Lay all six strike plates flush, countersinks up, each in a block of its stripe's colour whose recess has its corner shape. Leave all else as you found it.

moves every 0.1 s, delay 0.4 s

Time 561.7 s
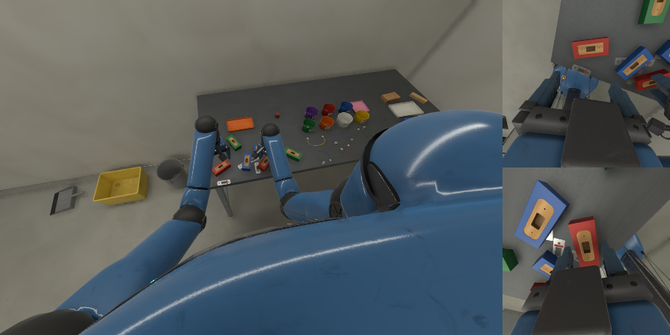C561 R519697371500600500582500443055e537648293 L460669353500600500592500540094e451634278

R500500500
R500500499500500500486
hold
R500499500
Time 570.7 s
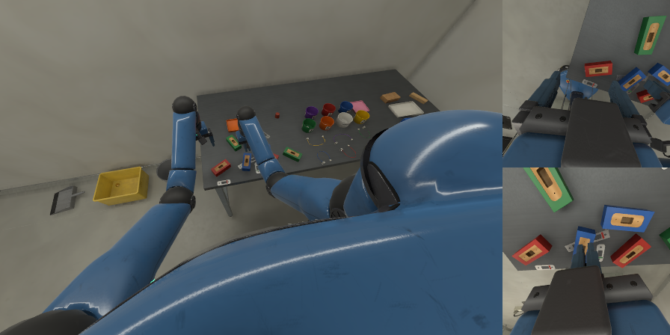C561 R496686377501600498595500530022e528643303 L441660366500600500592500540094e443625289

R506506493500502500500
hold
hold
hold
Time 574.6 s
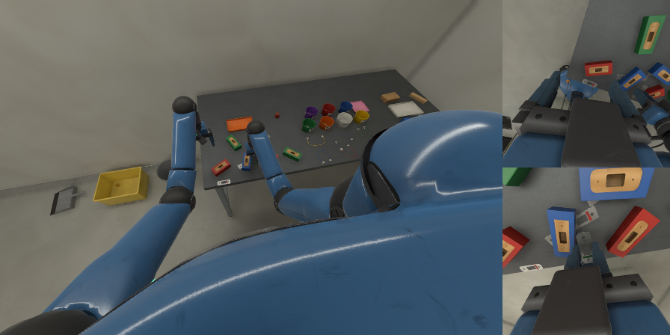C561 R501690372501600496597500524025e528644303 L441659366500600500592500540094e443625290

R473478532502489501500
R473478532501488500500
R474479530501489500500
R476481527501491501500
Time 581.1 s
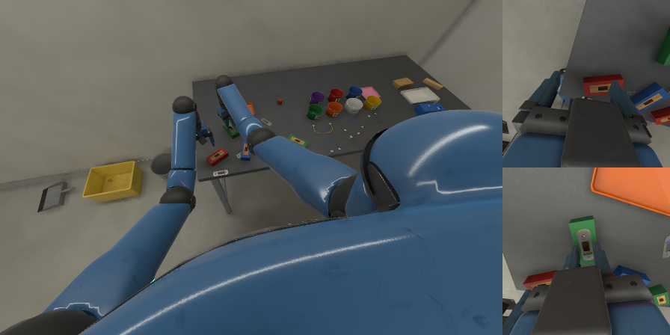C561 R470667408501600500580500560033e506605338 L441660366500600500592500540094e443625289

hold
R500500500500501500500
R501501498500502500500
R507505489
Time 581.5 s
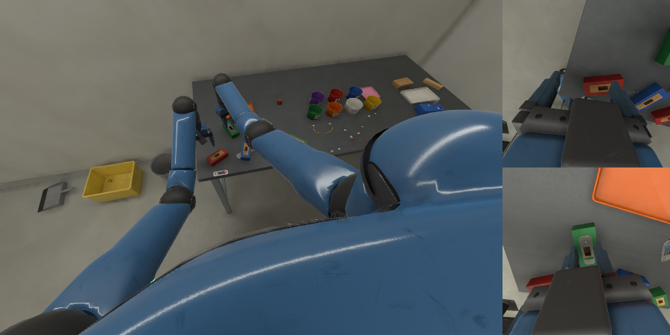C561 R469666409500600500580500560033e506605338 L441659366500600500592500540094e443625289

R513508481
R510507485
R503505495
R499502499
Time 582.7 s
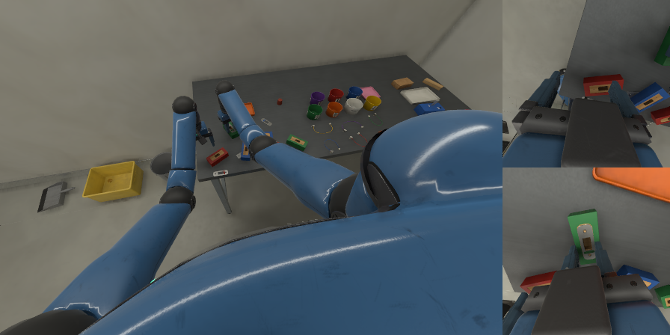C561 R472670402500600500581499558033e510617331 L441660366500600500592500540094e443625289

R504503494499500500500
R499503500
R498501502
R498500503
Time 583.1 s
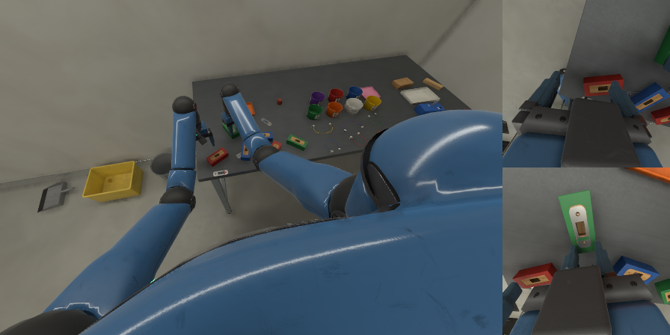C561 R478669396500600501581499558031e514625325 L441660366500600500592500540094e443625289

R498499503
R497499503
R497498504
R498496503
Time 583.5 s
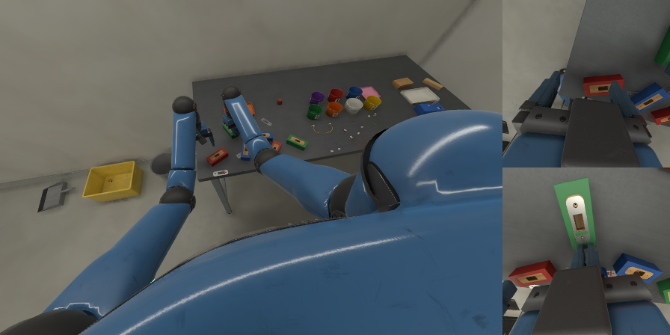C561 R478670396500600500581500558009e514624325 L441660366500600500592500540094e443625289

R498494503500500500524
R491492512
R483493523
R481496526
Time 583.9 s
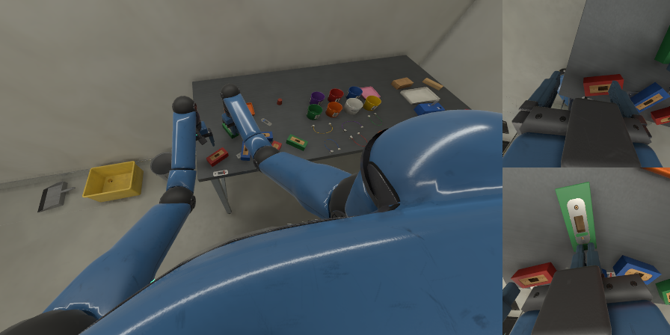C561 R477669397500600500581500558009e513623327 L441660366500600500592500540094e443625289

R482498524
R488499517
hold
R500499501
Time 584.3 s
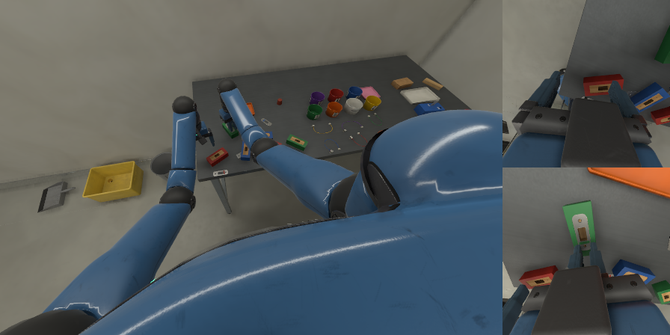C561 R472667405500600500581500558031e508610335 L441660366500600500592500540094e443625289

hold
hold
R506499501
R515498504500499500500
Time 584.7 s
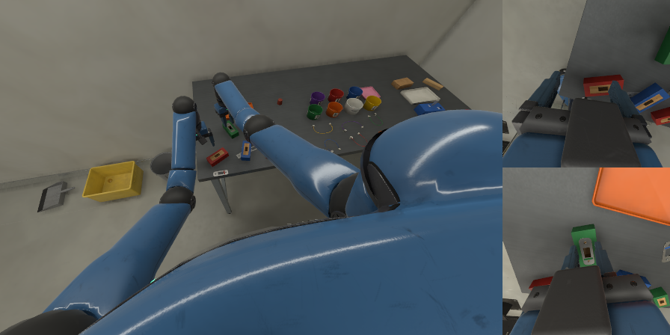C561 R468667410500600499581500558033e505601339 L441660366500600500592500540094e443625289

R528498507500497500500
R541499510500495500500
R549499513500494500500
R551500513500494500500
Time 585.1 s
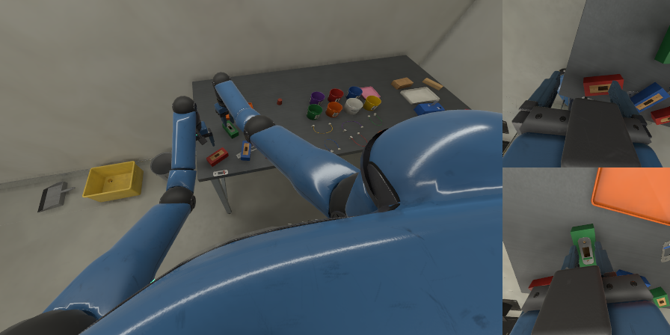C561 R470666411500600500581500558033e507603340 L441660366500600500592500540094e443625289

R551500512500495500500
R550500513500495500500
R548499513500494500500
R546500512500495499500
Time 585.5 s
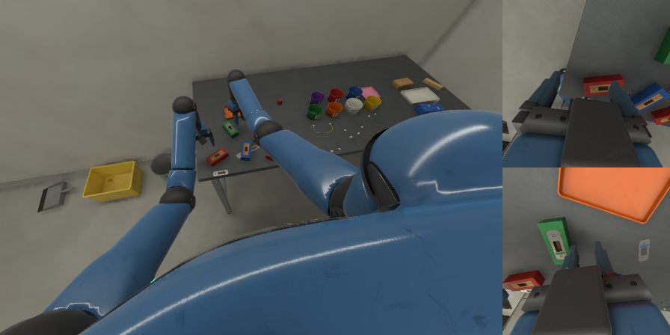C561 R488666416500600500576500564033e517608341 L441660366500600500592500540094e443625289

R537502509500496499500
R524505506500497500500
R512505503
hold
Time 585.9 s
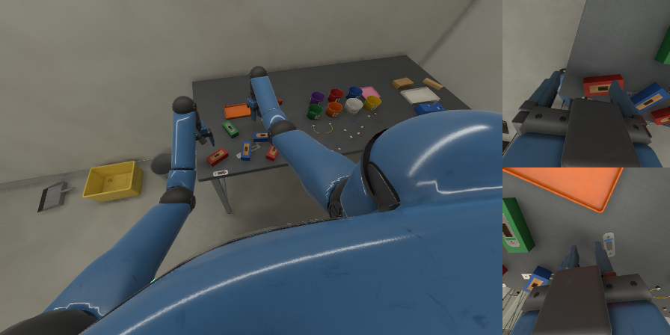C561 R513666422500600500570500571033e528608344 L441660366500600500592500540094e443625289

hold
hold
R500501499
R500508500
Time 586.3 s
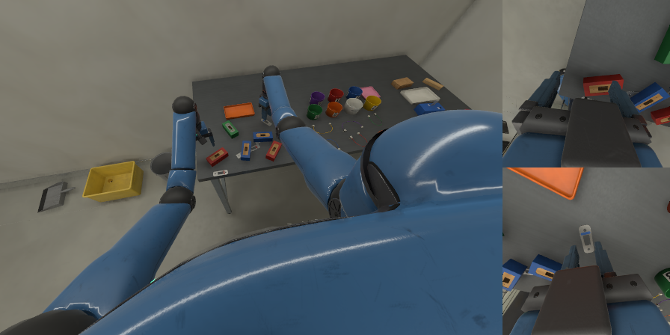C561 R520668424500600499568501573033e531607345 L441660366500600500592500540094e443625289

R501516500
R500518500
R500517500
R500513500501500500500
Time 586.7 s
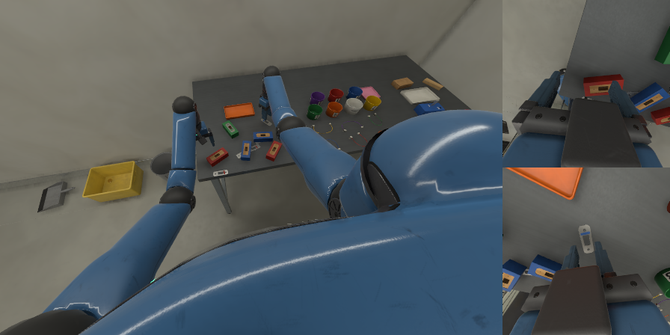C561 R520668424500600500568500573033e531607345 L441660366500600500592500540094e443625289

R500508499
R500504499
R500502500500500500497
hold
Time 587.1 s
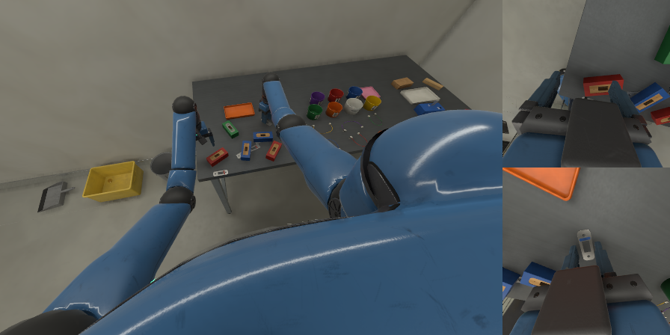C561 R520676424500600500568500573033e531606345 L441660366500600500592500540094e443625289

hold
hold
hold
R500502500500500500497
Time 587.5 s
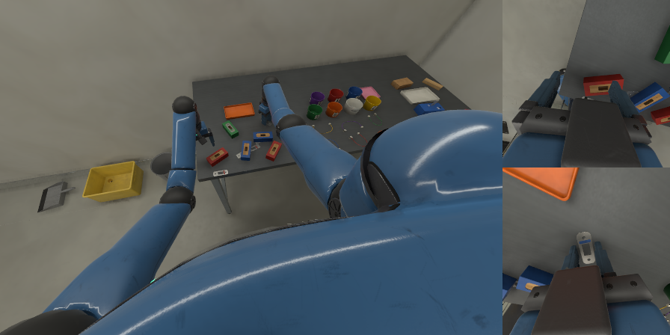C561 R520678424500600500568500573033e531605346 L441660366500600500592500540094e443625290

hold
R500502500500500500497
hold
hold
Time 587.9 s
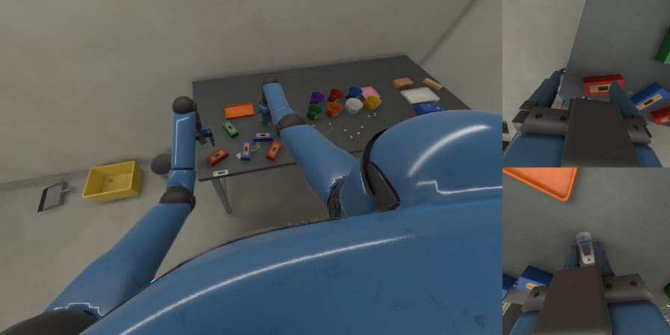C561 R520677424500600500568500573026e531605346 L441660366500600500592500540094e443625290

hold
hold
R500501500504500504500
R500501500507500507500
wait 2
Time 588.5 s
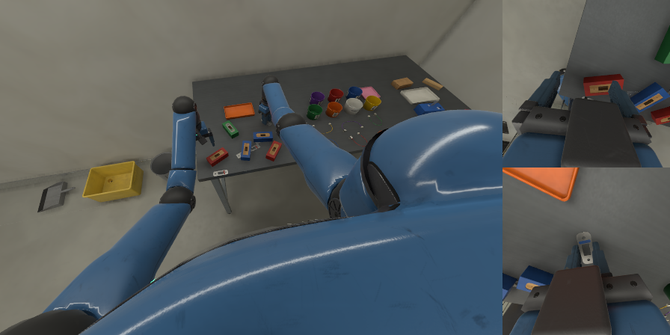C561 R520677424500600500568500573025e531605346 L441660366500600500592500540094e443625290

hold
hold
R501500499 L500498500
R501494499e501495498 L500492500e500492500
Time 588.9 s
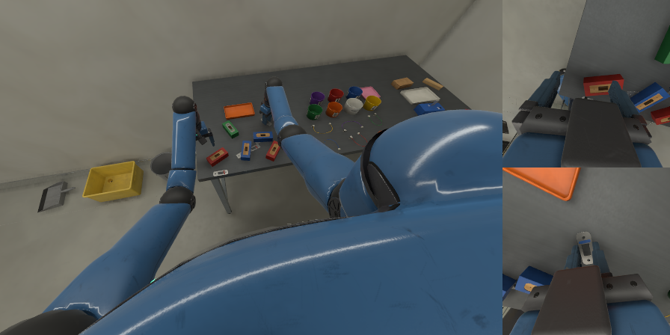C561 R520677424494600506568500573025e533613342 L441660366500600500592500540094e443625290

R500484500e501485499 L500483500e500483500
R500476500e500480499 L500476499e500479501
R500474499e500481499 L500475499e500479501
R500478499e500481499 L500478500e500480501
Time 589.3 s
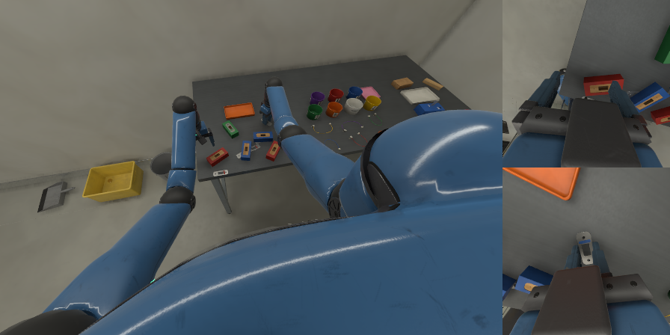C561 R520678423494600506568500573025e534614341 L441659365500600500592500540094e443625289

R500481500e500481500 L500481500e500481500
R500482500e500481500 L500482500e500481499
R500481500e500481500 L500482500e500481499
R500484500e500481500 L500485500e500482499
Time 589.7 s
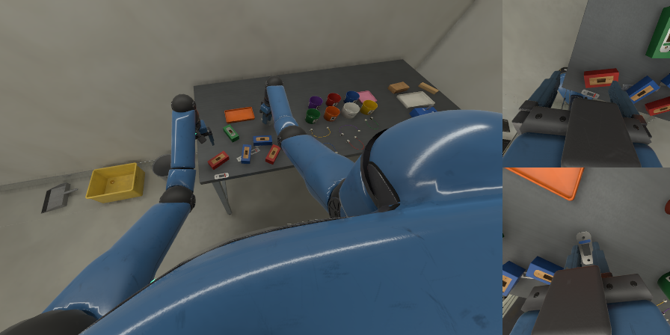C561 R520676424494600506568500573025e534614341 L441658366500600500592500540094e443624290

Re500486500 L500492499e500488498
hold
hold
R500499501
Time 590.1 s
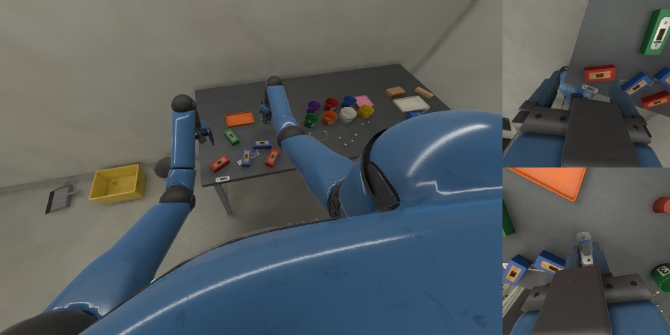C561 R520677424494600506568500573025e534614341 L441659366500600500592500540094e443624290

hold
R500499499
R499501493500495500500 L494501496
R497503487500490500500 L485503493
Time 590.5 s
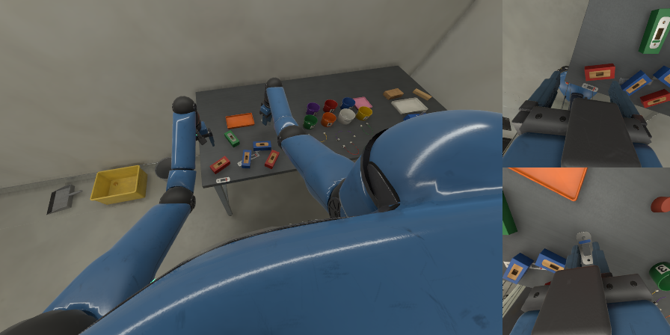C561 R520678424494600506568500573025e534613341 L441660366500600500592500540094e443625289

R494507476499483499500 L472507488
R491510467498475497500 L460510484
R491512463498472497500 L454512481
R491512463499472497500 L454512479
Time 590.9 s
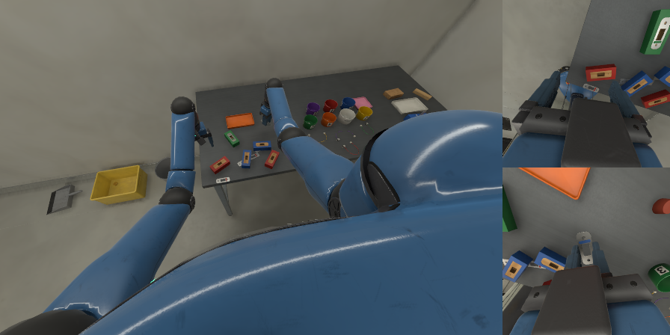C561 R519679421493600505563500578025e533617338 L438660364500600500592500540094e441626288

R492511464499473497500 L457511479
R493508466499474497500 L460509481
R495507475499480498500 L470507486
R497508485500488498500 L481505491
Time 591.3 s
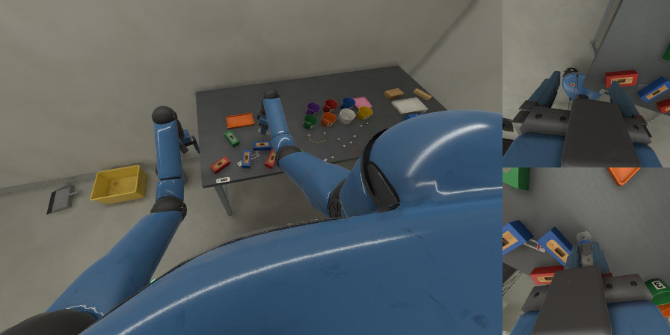C561 R516683406497600502526499596025e532630326 L419666356500600500592500540094e433631281

R498505493500494499500 L491502497
R500502497
L500500500
hold
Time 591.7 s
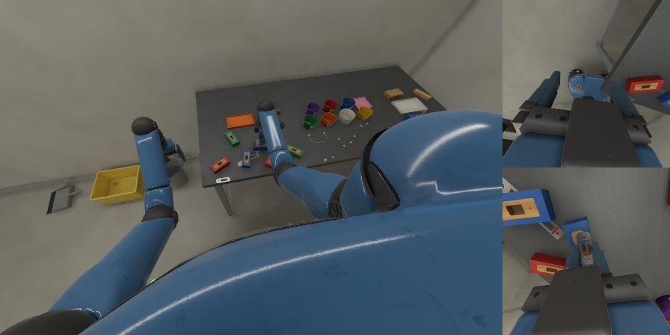C561 R513687395500600501496499600025e531637317 L405669350500600500592500540094e428634277

R500499500
hold
hold
R499499500
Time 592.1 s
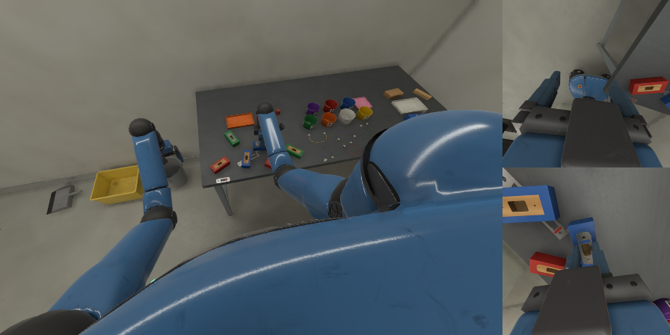C561 R513688394500600500494500600025e531637316 L404669350500600500592500540094e427634276

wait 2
R501502500
R501504500
R501504500
R501503500500500500505
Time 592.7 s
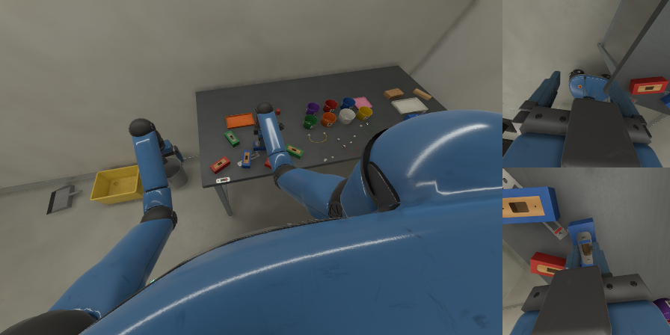C561 R513687394500600500495500600025e531637316 L405669350500600500592500540094e427634277

hold
hold
hold
hold
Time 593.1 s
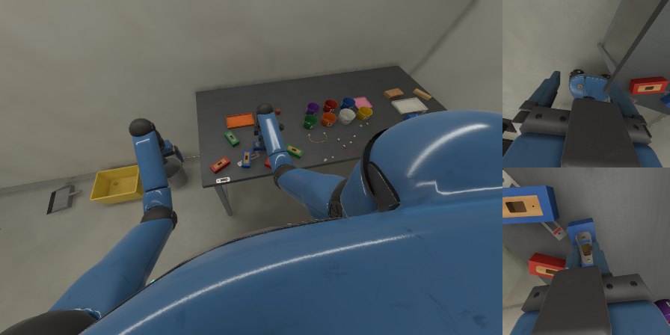C561 R513689394500600500495500600025e531637316 L405669350500600500592500540094e428634277

hold
hold
hold
hold
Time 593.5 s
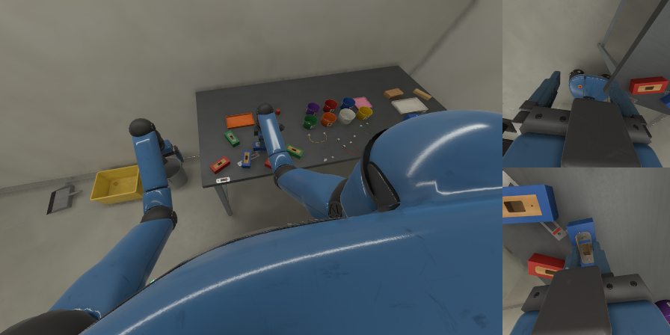C561 R513689394500600500495500600030e531637316 L405669350500600500592500540094e428634277

R499499498
R499499496
R500500496
R499499497
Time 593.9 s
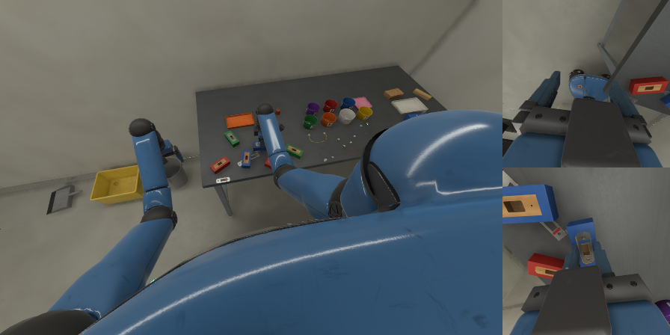C561 R513689394500600500495500600030e531637316 L405669350500600500592500540094e428634277

R492498499
R484497502500500500479
R473498501
R467499499
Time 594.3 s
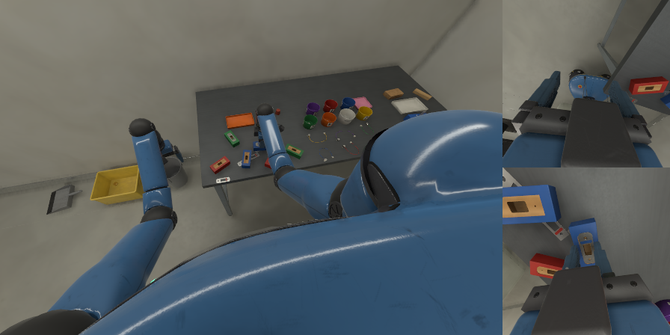C561 R513689393500600500495500600030e531638315 L405669350500600500592500540094e428634277

R477502499
R492503500
R501501500
R504500500
